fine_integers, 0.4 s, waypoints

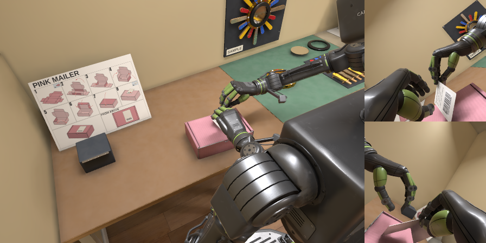R 492 -3 154, 7 79 -61, 9 60 79, 0, tips 14 42 123, 21 51 125, 4 48 124, -13 47 122, -28 49 110. L 429 36 149, 73 -6 -68, -68 5 -73, 24, tips 15 -27 125, 21 -66 125, 4 -66 125, -13 -67 121, -27 -69 109. Base. Camera -115 400 786, 67 -25 -70, -41 -91 -8
49222,-315,15363,1692,27920,13795,0,1428,4231,12343,2084,5067,12542,387,4773,12408,-1259,4689,12173,-2765,4940,10955,42945,3629,14871,-16777,18106,-7979,2420,1491,-2689,12469,2106,-6600,12515,450,-6616,12539,-1282,-6681,12120,-2738,-6872,10938,0,0,0

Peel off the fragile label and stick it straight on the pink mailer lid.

49214,-454,15568,1028,27804,14311,1,1526,4730,12243,2078,4368,12342,446,4318,12142,-1259,4684,12174,-2766,4935,10955,42890,3236,14989,-16758,18090,-8007,2469,1425,-2705,12473,2104,-6606,12513,451,-6581,12560,-1285,-6686,12117,-2809,-6813,10935,-2,0,1
